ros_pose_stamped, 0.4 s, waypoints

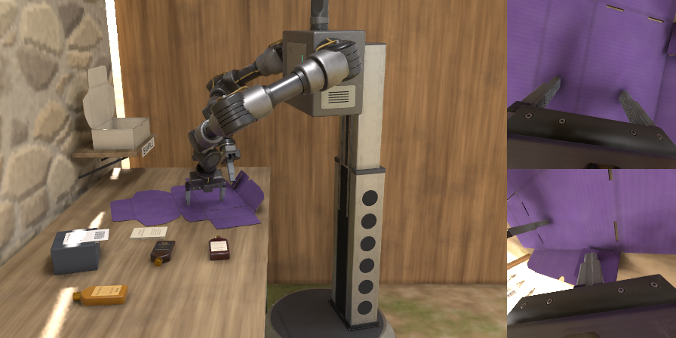R 349 -127 43, -4 49 -87, 7 -87 -50, 0. L 473 10 18, 3 -43 -90, -100 -6 0, 110. Base. Camera 655 1681 617, -20 -94 -28, -98 22 -2
right_pose: {position: {x: 0.3487, y: -0.1269, z: 0.0431}, orientation: {x: -0.966, y: -0.040, z: 0.012, w: 0.256}}
right_gripper: {position: 0.0000}
left_pose: {position: {x: 0.4731, y: 0.0097, z: 0.0178}, orientation: {x: 0.710, y: -0.669, z: 0.160, w: 0.150}}
left_gripper: {position: 0.1096}
base: {forward: 0.0000, left: 0.0000, turn_left: 0.000}

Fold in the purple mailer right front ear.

right_pose: {position: {x: 0.3584, y: -0.1343, z: 0.0470}, orientation: {x: -0.965, y: -0.040, z: 0.012, w: 0.258}}
right_gripper: {position: 0.0003}
left_pose: {position: {x: 0.4715, y: 0.0103, z: 0.0110}, orientation: {x: 0.709, y: -0.671, z: 0.158, w: 0.149}}
left_gripper: {position: 0.1100}
